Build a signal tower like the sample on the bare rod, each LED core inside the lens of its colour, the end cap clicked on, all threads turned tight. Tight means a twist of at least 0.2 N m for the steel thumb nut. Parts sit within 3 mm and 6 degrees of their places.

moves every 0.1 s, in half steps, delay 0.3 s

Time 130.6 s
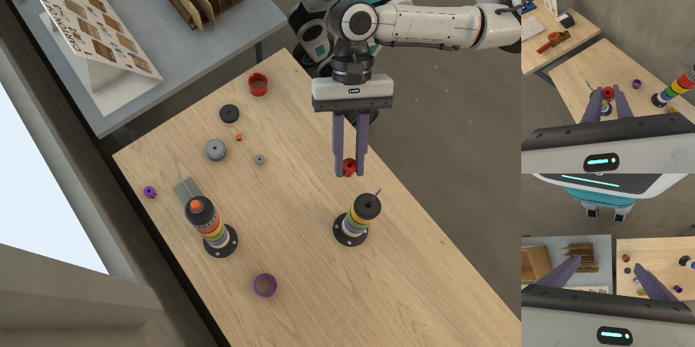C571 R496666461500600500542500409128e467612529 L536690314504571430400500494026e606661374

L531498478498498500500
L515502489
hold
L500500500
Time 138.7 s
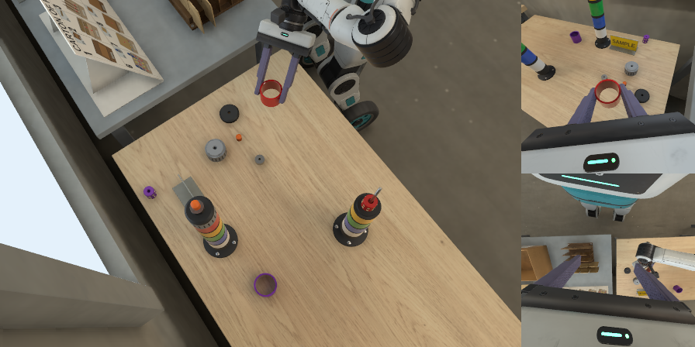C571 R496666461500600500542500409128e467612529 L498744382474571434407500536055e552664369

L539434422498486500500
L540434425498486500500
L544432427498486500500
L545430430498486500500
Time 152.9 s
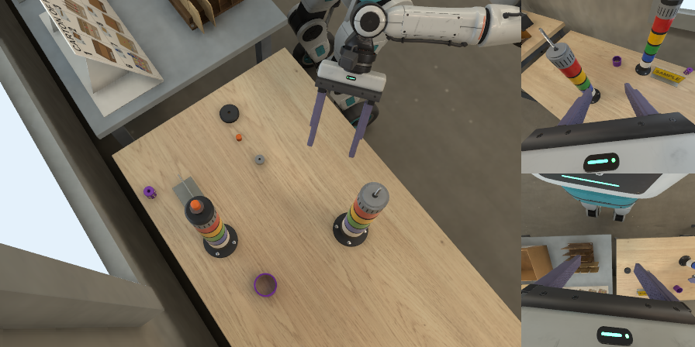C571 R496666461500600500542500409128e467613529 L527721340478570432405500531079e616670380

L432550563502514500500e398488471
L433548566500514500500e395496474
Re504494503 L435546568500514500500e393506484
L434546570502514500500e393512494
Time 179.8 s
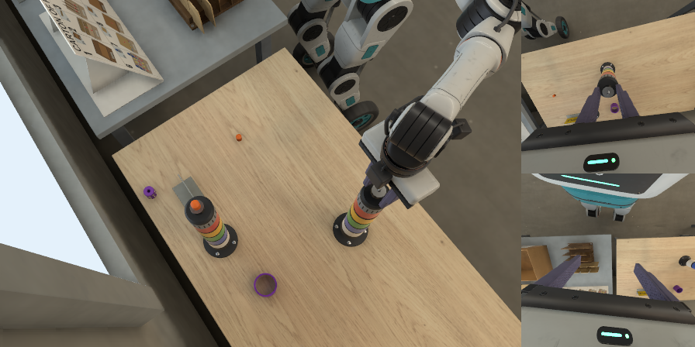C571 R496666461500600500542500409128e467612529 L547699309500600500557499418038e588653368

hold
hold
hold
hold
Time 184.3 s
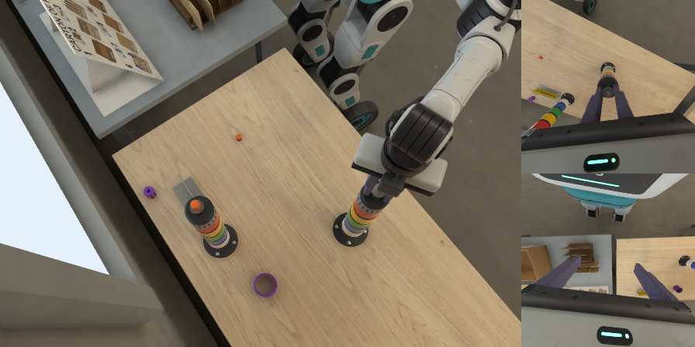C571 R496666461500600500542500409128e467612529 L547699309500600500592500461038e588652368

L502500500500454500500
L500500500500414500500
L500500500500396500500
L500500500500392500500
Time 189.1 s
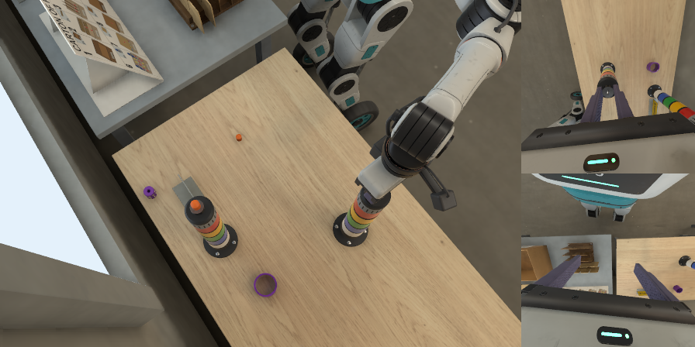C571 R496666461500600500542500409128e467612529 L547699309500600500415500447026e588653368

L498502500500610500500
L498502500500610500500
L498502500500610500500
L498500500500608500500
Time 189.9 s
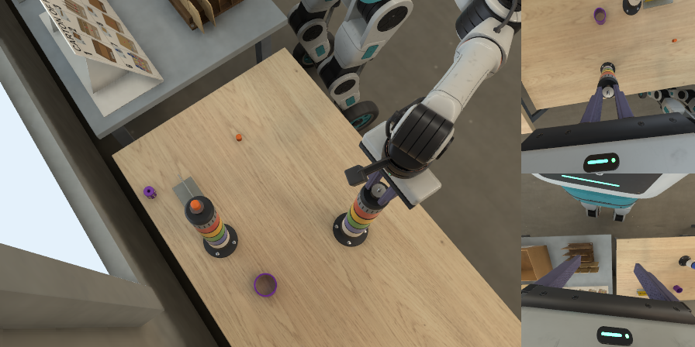C571 R496666461500600500542500409128e467612529 L547699309500600500454500589026e588653368

L498500500500610500500
L498500500500610500500
L498500500500610500500
L498500502500610500500
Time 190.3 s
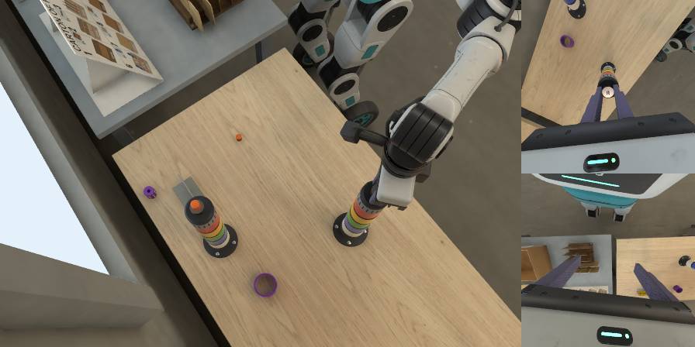C571 R496666461500600500542500409128e467612529 L547699309500600500534500594026e588653368

L498500502500610500500
L498500502500610500500
L498500502500608500500e500494500
L500500502500602500500
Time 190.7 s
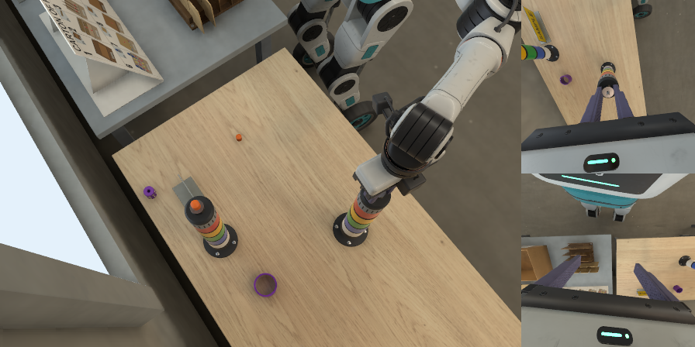C571 R496666461500600500542500409128e467612529 L547699309500600500596500529026e588653368

L500500502500564500500
L500500502500524500500
hold
hold
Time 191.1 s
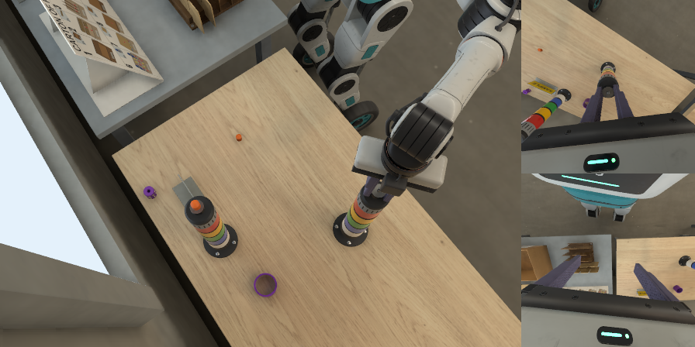C571 R496666461500600500542500409128e467612529 L547699309500600500593500463026e589653369

L500500502500498500512
hold
hold
hold
L500500500500492500500
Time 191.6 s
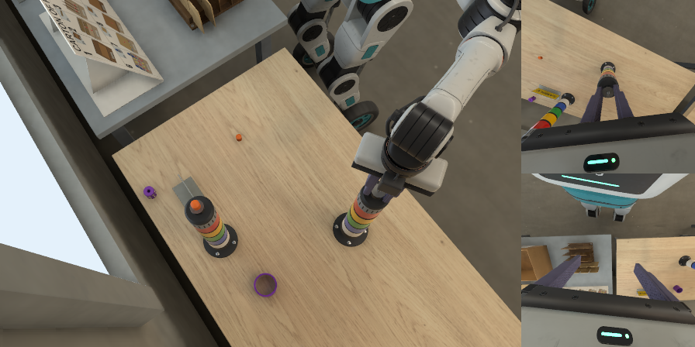C571 R496666461500600500542500409128e467612529 L547699309500600500592500461027e589653369

L500502498500454500500
L500500498500412500500
L500500500502394500500
L500500500502392500500
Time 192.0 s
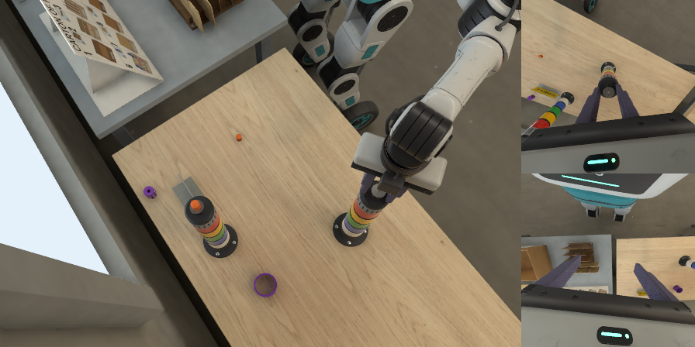C571 R496666461500600500542500409128e467612529 L547700309500600500597500474038e589653369

L500500500500390500500
L500500500500390500500
L500500500500390500500e500494500
L500500500500390500500
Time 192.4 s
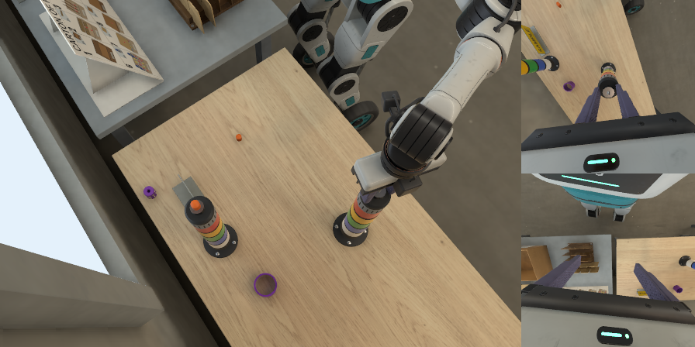C571 R496666461500600500542500409128e467612529 L547700309500600500585500552038e588653368

L500500500500392500500
L500500500500392500500
L500500500500390500500
L500500500500390500500
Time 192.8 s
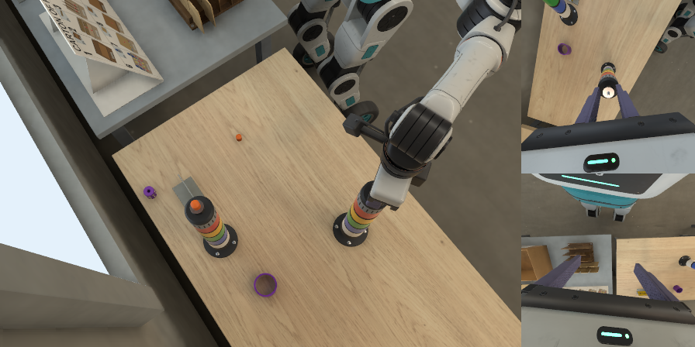C571 R496666461500600500542500409128e467612529 L547700309500600500529500596038e588652368

L500500500500390500500
L500500500500392500500
L500500500500392500500
L500500500500390500500
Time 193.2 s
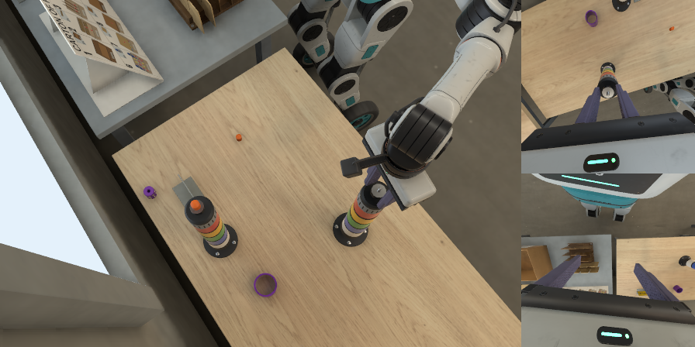C571 R496666461500600500542500409128e467612529 L547700309500600500450500587038e588653368

L500500500500390500500e504494503
L500500500500390500500
L500500500498392500500
L500500500500392500500
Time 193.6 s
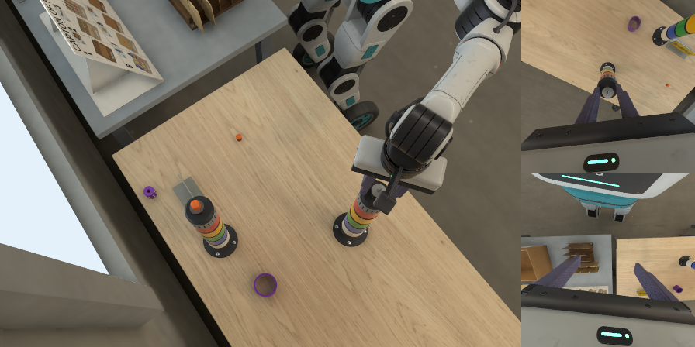C571 R496666461500600500542500409128e467612529 L547700309500600501401500512038e588653368

L500500500500390500500
L500500500500390500500
L500500500500392500500
L500500500500392500500
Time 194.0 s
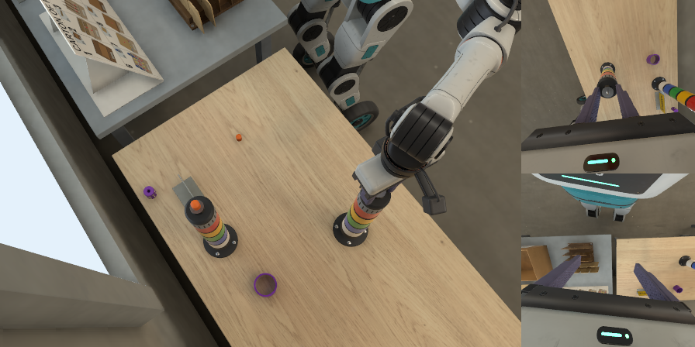C571 R496666461500600500542500409128e467612529 L547700309500600500424500435038e588653368

L500500500500390500500
L500500500500390500500
L500500500500390500500e502494502
L500500500500398500500
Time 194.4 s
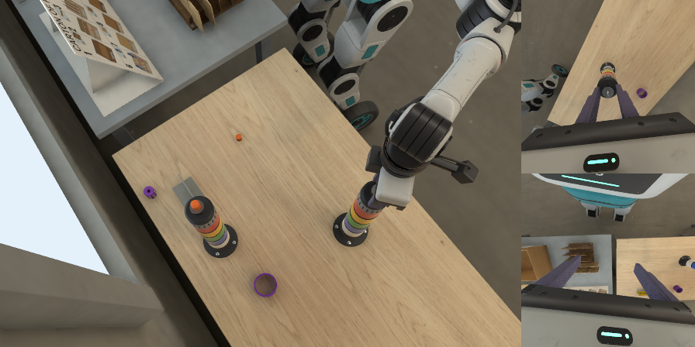C571 R496666461500600500542500409128e467612529 L547699309500600500495500400038e588653368

L500500500500436502500
hold
hold
L500500500502500500462
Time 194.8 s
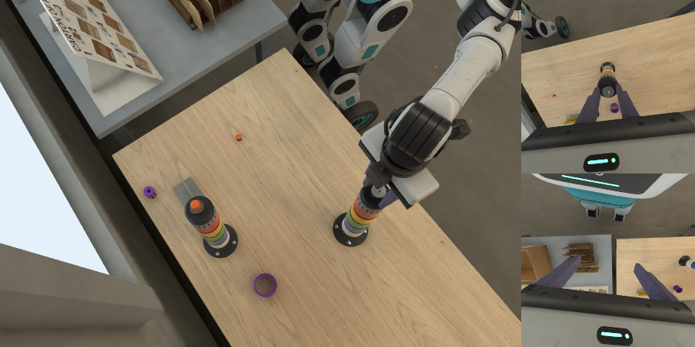C571 R496666461500600500542500409128e467612529 L547699309500600499557499418038e588653368

hold
hold
hold
hold
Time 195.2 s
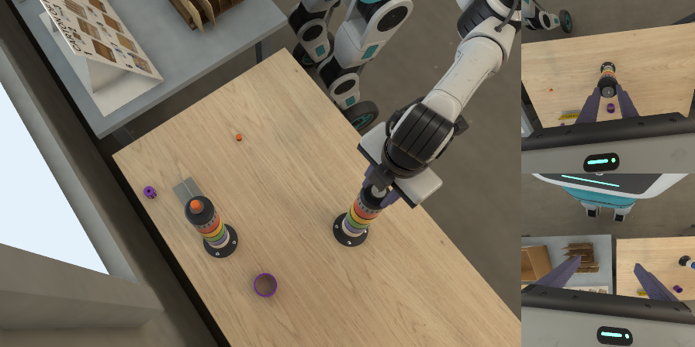C571 R496666461500600500542500409128e467612529 L547700309500600500561500421038e588653368

hold
L500500500500508500500
L500500500500546500500
L500500500498586500500
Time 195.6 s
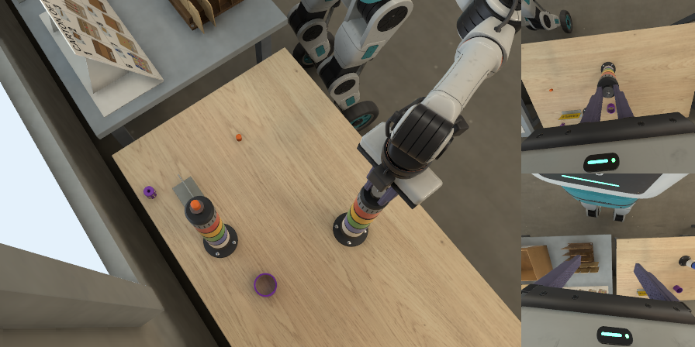C571 R496666461500600500542500409128e467612529 L547700309500600500561500420026e588653368

L500500500498606500500
L500500500500610500500
L500500500500610500500
L500500500498608500500
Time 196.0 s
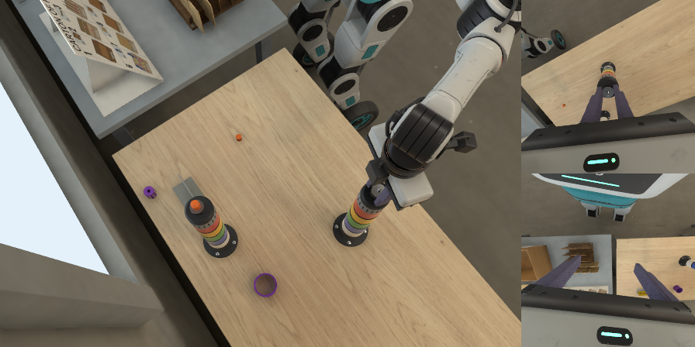C571 R496666461500600500542500409128e467612529 L547700309500600500511500401026e588653368

L500500500498608500500
L500500500500610500500
L500500500500610500500
L500500500500610500500e502494502
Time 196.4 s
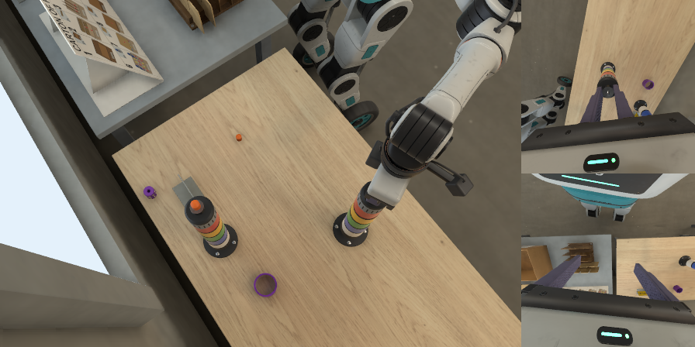C571 R496666461500600500542500409128e467612529 L547700309500600500443500418026e588653368

L500500500500610500500
L498500500500610500500
L498500500500610500500
L498500500500608500500
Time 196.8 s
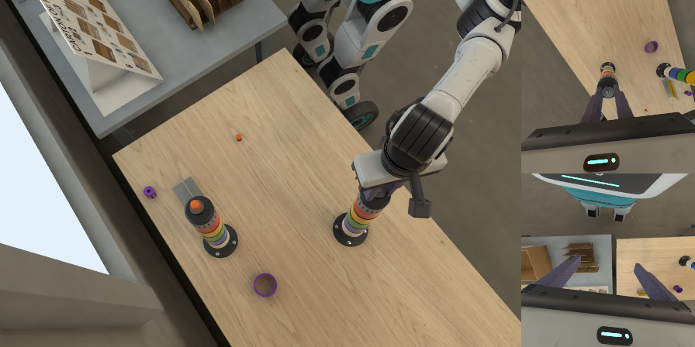C571 R496666461500600500542500409128e467612529 L547700309500600500400500497026e588653368

L498500500500608500500
L498500500500610500500
L498500500500610500500
L498500500500610500500
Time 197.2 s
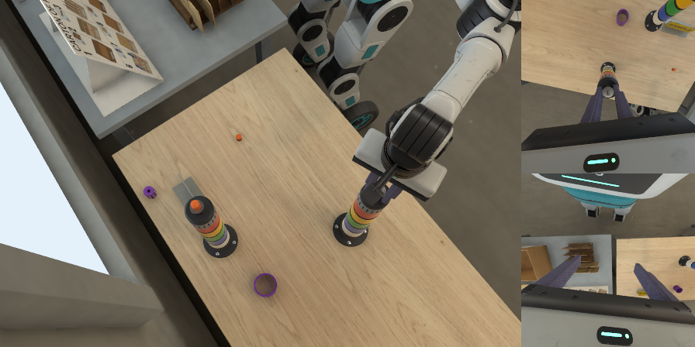C571 R496666461500600500542500409128e467612529 L547700309500600500429500570026e588653368

L498500500500610500500e502494502
L498500500500610500500
L498500500500610500500
L498500502500610500500
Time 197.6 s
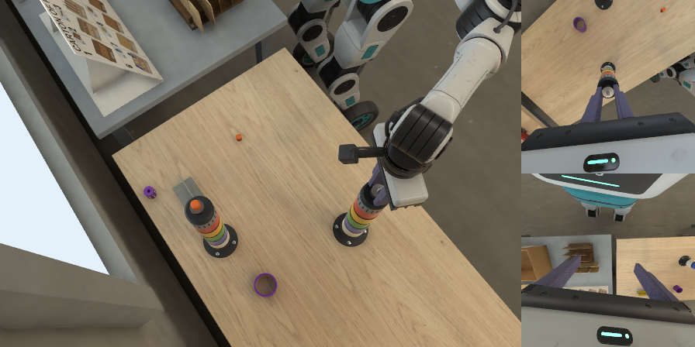C571 R496666461500600500542500409128e467612529 L547700309500600500493500600026e588653368

L498500502500610500500
L498500502500610500500
L498500502500610500500
L498500502500610500500
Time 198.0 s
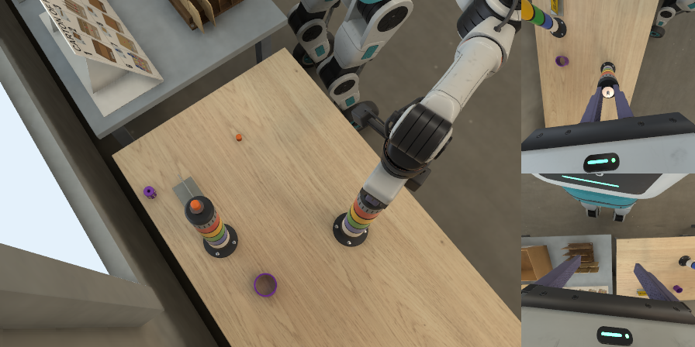C571 R496666461500600500542500409128e467612529 L547700309501600500569500573026e588653368

L498500502502608500500
L500500502500602500500
L500500502500564500500e502494500
hold
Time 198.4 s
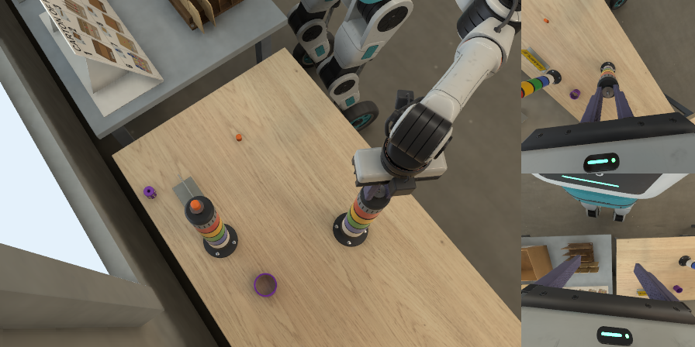C571 R496666461500600500542500409128e467612529 L547700309500600500600500499026e588653368

L500500502500504500500
hold
hold
L500500502502498500512
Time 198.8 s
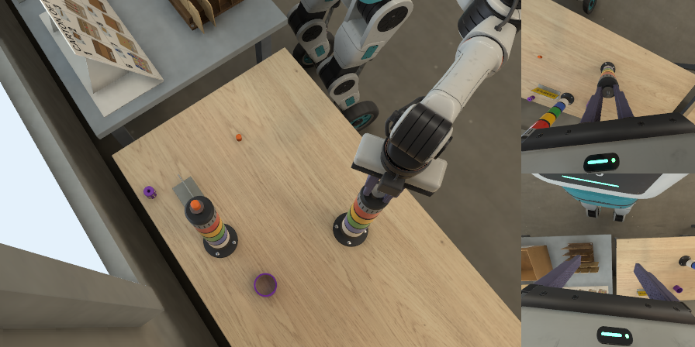C571 R496666461500600500542500409128e467612529 L547700309500600500592500461026e589652369

hold
hold
L500500502500500500500
hold
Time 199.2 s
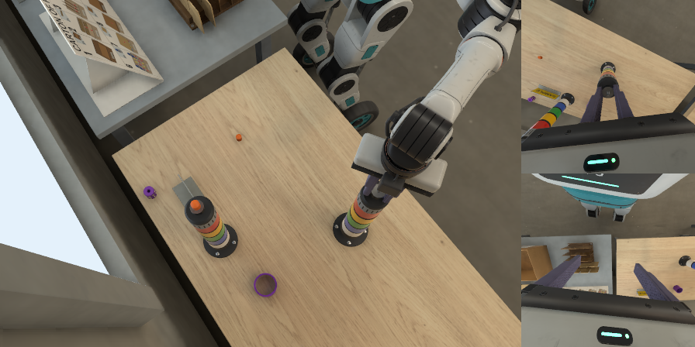C571 R496666461500600500542500409128e467612529 L547700309500600500592500461026e589652369

hold
L500500498500492500500
L500500500500454500500
L500500500500414500500
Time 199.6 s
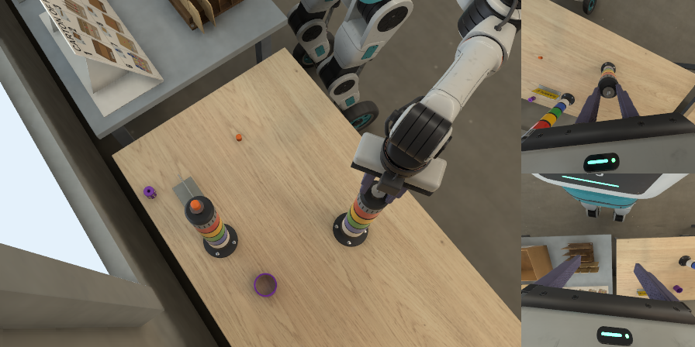C571 R496666461500600500542500409128e467612529 L547700309500600500592500461038e589653369

L500500500500394500500
L500500500500390500500
L500500500500392500500
L500500500500392500500
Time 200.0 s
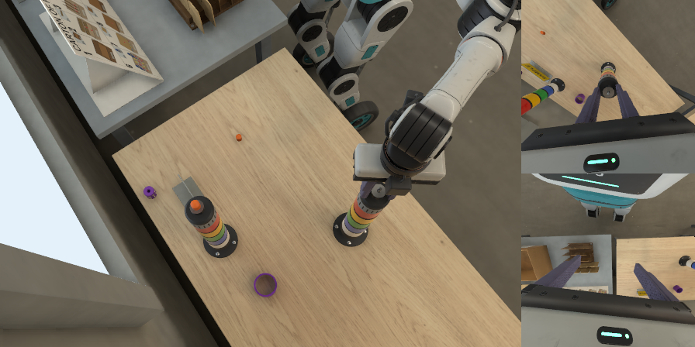C571 R496666461500600500542500409128e467612529 L547700309500600500600500504038e588653369

L500500500500390500500
L500500500500390500500
L500500500500390502500e504494501
L500500500500390502500
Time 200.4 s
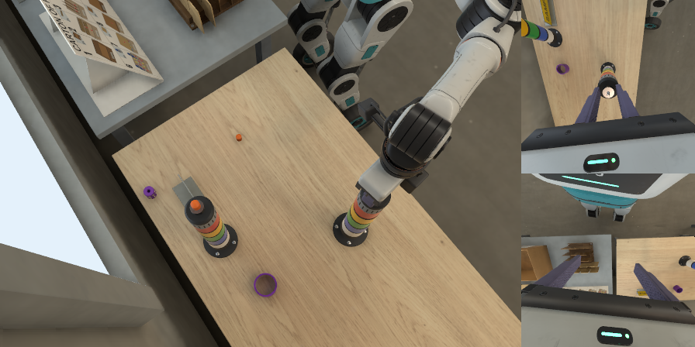C571 R496666461500600500542500409128e467612529 L547700309500600500565500576038e588653368

L500500500500392500500
L500500500500392500500
L500500500500390500500
L500500500500390500500
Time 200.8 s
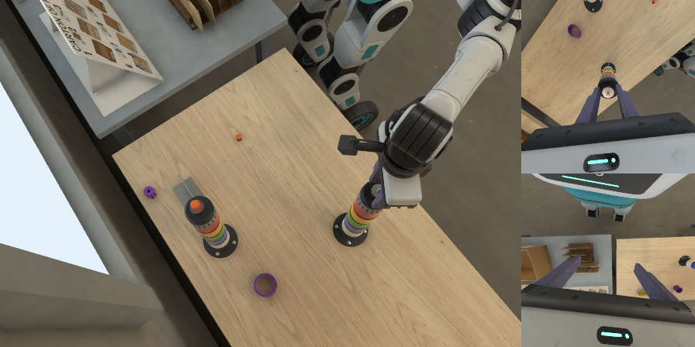C571 R496666461500600500542500409128e467612529 L547700309500600500489500599038e588652369

L500500500500392500500
L500500500500392500500
L500500500500390500500
L500500500500390500500
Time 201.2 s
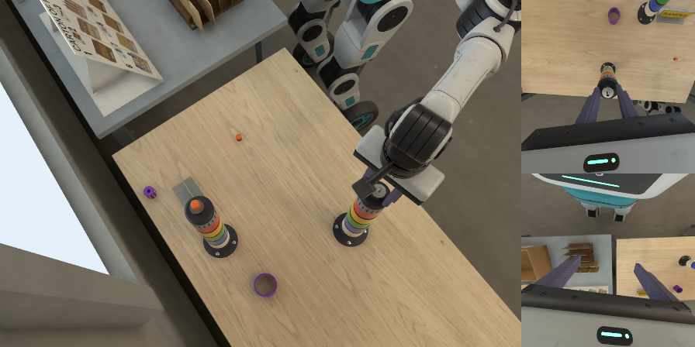C571 R496666461500600500542500409128e467612529 L547700309500600500414500551038e588653368

L500500500500390500500
L500500500500390500500e504494503
L500500500500392500500
L500500500500392500500
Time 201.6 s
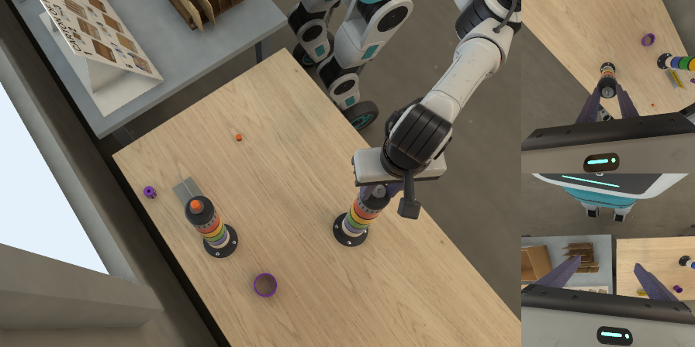C571 R496666461500600500542500409128e467612529 L547700309500600500404500471038e588653368

L500500500500390500500
L500500500500390500500
L500500500500390500500
L502500500500392500500
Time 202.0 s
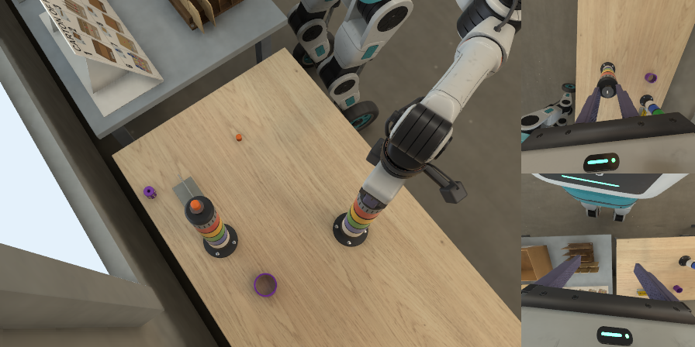C571 R496666461500600500542500409128e467612529 L547700309500600500447500415038e588653368

L500500500500392500500
L500500500500398500500
L500500500500436500500
L500500500500476500500
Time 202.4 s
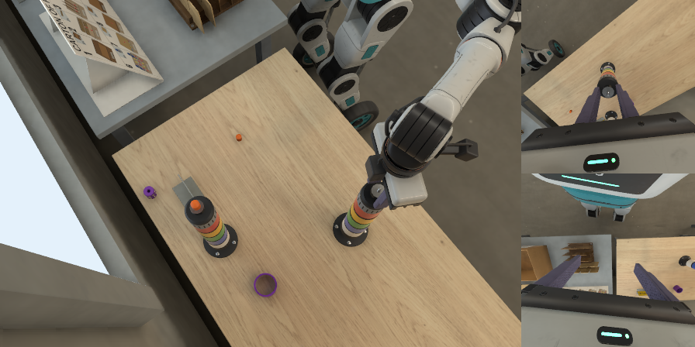C571 R496666461500600500542500409128e467612529 L547700309500600500525500403038e588653368

hold
L500500500500502500462
hold
hold
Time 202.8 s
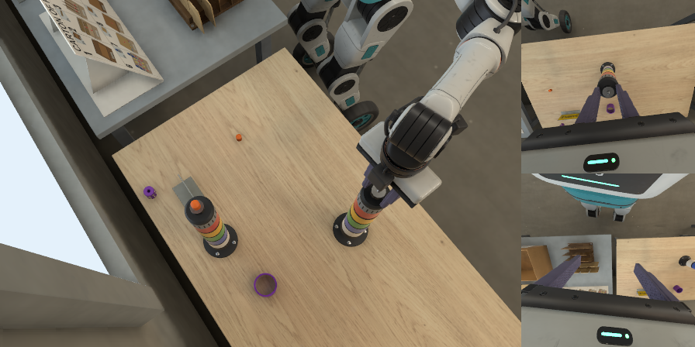C571 R496666461500600500542500409128e467612529 L547700309500600500561499421038e588654368

hold
L500500500502506500500
L500500500502544500500
L500500500500586500500e504494503
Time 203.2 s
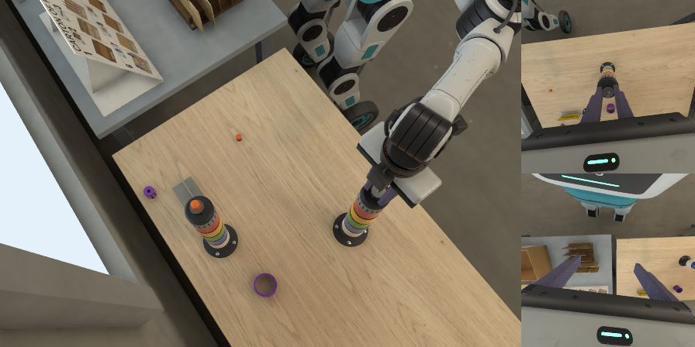C571 R496666461500600500542500409128e467612529 L547700309500600499560499420026e588654368

L500500500500604500500
L500500500500608500500
L500500500500608500500
L500500500500608500500
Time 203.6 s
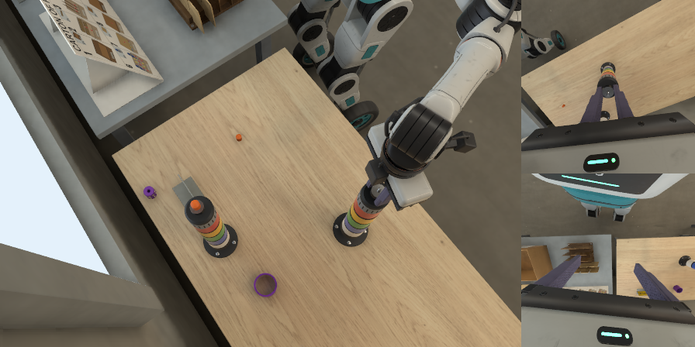C571 R496666461500600500542500409128e467612529 L547700309500600500512500401026e588653368

L500500500500608500500
L500500500500608500500
L500500500500608500500
L500500500500608500500
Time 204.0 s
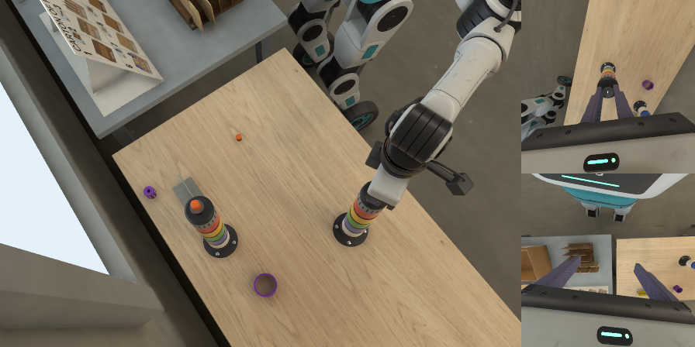C571 R496666461500600500542500409128e467612529 L547700309500600500436500423026e588653368

L500500500500608500500
L498500500500608500500e502494502
L498500500500608500500
L498500500500608500500
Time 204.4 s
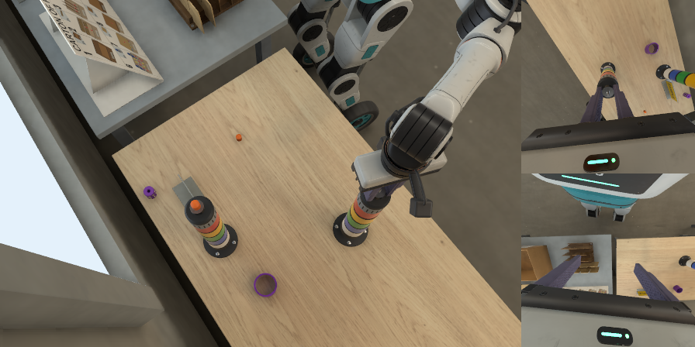C571 R496666461500600500542500409128e467612529 L547700309500600500400500493026e588654368

L498500500500608500500
L498500500500608500500
L498500500500608500500
L498500500500608500500
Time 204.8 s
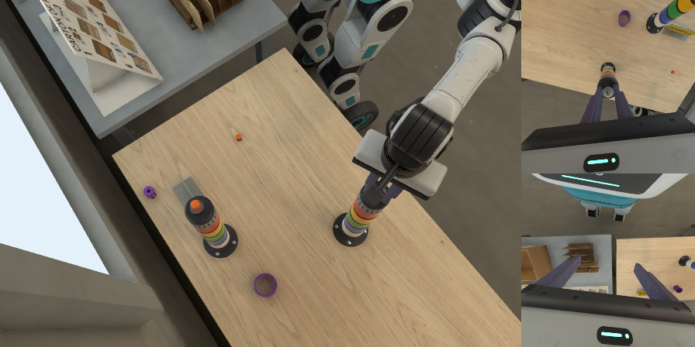C571 R496666461500600500542500409128e467612529 L547700309500600500420500560026e588653368

L498500500500608500500
L498500500500608500500
L498500500500608500500
L498500500500608500500e502494502
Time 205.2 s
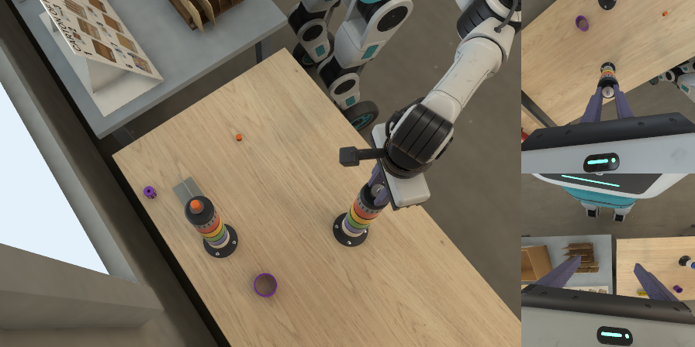C571 R496666461500600500542500409128e467612529 L547700309500600500498500600026e588653368

L498500502500608500500
L498500502500608500500
L498500502500608500500
L498500502500608500500
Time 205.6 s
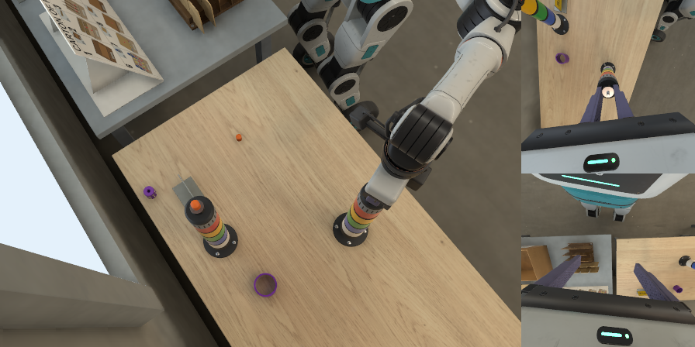C571 R496666461500600500542500409128e467612529 L547700309500600500564500577026e588653368

L498500502500608500500
L500500502500602500500
L500500502500564500500
hold
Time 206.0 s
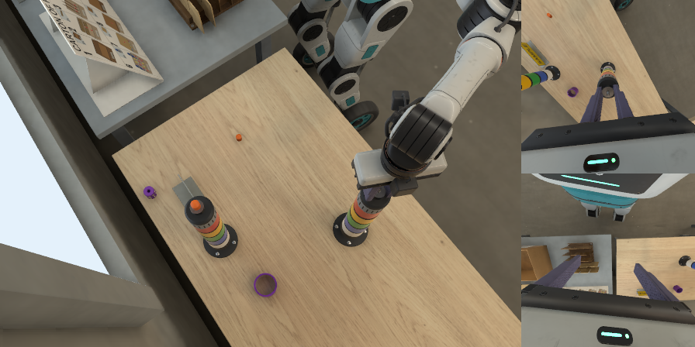C571 R496666461500600500542500409128e467612529 L547700309500600500600500497026e588653368

L498502498500506500500
hold
hold
L498502500500502500520
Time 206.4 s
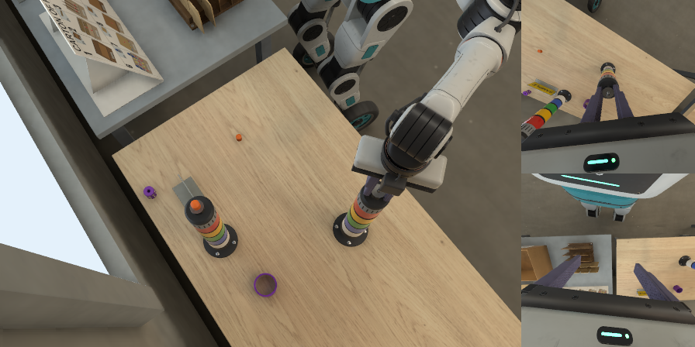C571 R496666461500600500542500409128e467612529 L547700310500600500595500469026e588653368

hold
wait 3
L500500498500500500500
hold
L502500500
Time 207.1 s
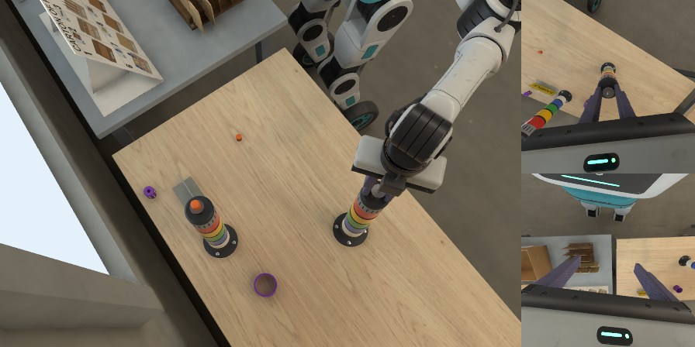C571 R496666461500600500542500409128e467612529 L546700309500600500595500468042e588653368

hold
hold
L500500500
L500496500
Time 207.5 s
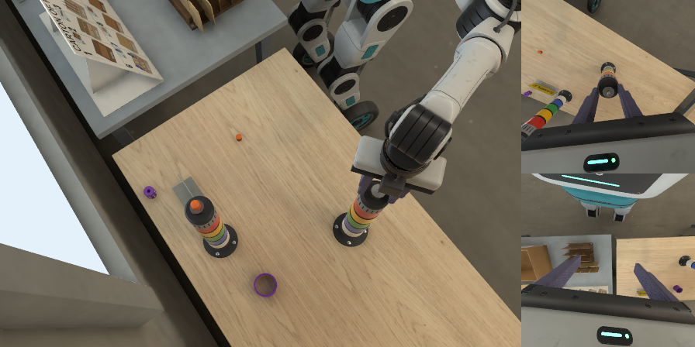C571 R496666461500600500542500409128e467612529 L547700309500600500595500468046e588653368

L500478500
L498456502500498500492
L492434511500492502500
L485424521497484505500e499476504
L468452548496470509500
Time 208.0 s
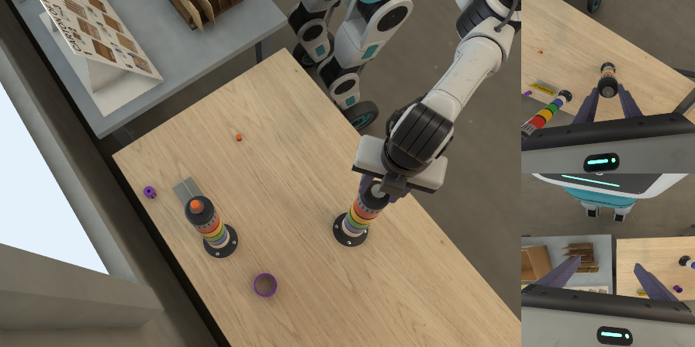C571 R496666461500600500542500409128e467612529 L547697309500600500595500469046e587651368

L450490575497460514500
L444520584500454518500
L444534584502450519500
L444540584504448521500
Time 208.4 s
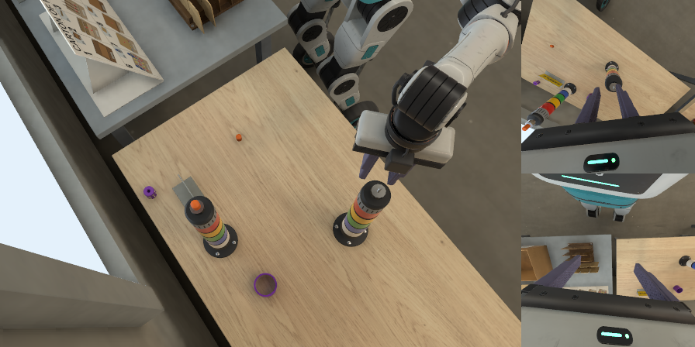C571 R496666461500600500542500409128e467612529 L541685317495600497599505485038e591652369

L442546582506448522500
L443552580507448524500
L443556576509448524500
L446560573511448525500
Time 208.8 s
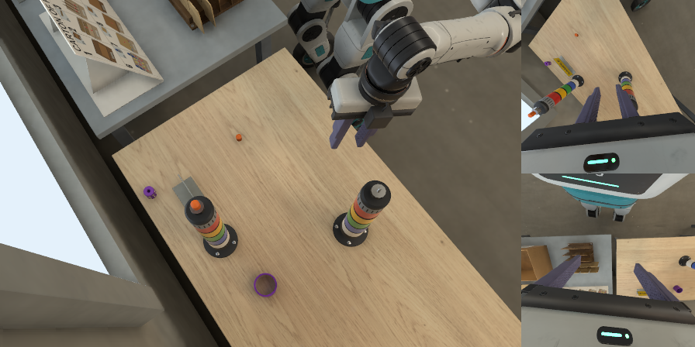C571 R496666461500600500542500409128e467612529 L529692335483598492596519522038e601659372

L447562571511448525500
L445566566513450525500
Re500498500 L447572560515452528500e514516509
L447576557517452528500
